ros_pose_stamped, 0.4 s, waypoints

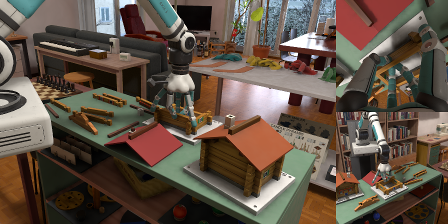R 608 81 69, -2 0 -100, 94 33 -2, 11, tips 0 -15 146, 90 -29 145, 8 10 146, -7 11 146, -93 -30 145. Base. Camera 87 -694 470, 49 78 -39, 85 -52 3
pose: {position: {x: 0.6076, y: 0.0806, z: 0.0689}, orientation: {x: -0.577, y: -0.817, z: 0.007, w: 0.008}}
gripper: {position: 0.0110}
thumb: {thumb_x: 0.0000, thumb_y: -0.0148, thumb_z: 0.1462}
index: {index_x: 0.0898, index_y: -0.0291, index_z: 0.1445}
middle: {middle_x: 0.0075, middle_y: 0.0104, middle_z: 0.1460}
ring: {ring_x: -0.0073, ring_y: 0.0106, ring_z: 0.1457}
little: {little_x: -0.0925, little_y: -0.0302, little_z: 0.1447}
base: {forward: 0.0000, left: 0.0000, turn_left: 0.000}

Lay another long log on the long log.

pose: {position: {x: 0.6068, y: 0.0800, z: 0.0683}, orientation: {x: -0.577, y: -0.817, z: 0.007, w: 0.008}}
gripper: {position: 0.0176}
thumb: {thumb_x: 0.0000, thumb_y: -0.0185, thumb_z: 0.1463}
index: {index_x: 0.0938, index_y: -0.0301, index_z: 0.1425}
middle: {middle_x: 0.0107, middle_y: 0.0145, middle_z: 0.1461}
ring: {ring_x: -0.0108, ring_y: 0.0147, ring_z: 0.1459}
little: {little_x: -0.0984, little_y: -0.0318, little_z: 0.1416}
base: {forward: 0.0000, left: -0.0001, turn_left: 0.000}
